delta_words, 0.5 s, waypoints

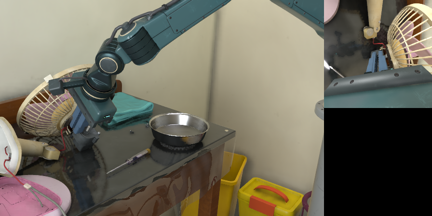R -171 352 811, -40 82 41, -57 -57 59, 6. Camera 426, 1 35 94, 100 -4 0

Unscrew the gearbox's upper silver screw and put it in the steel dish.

R left 2 up 1 away 2 tipnear 8 cw 16 tipleft 8 open 1
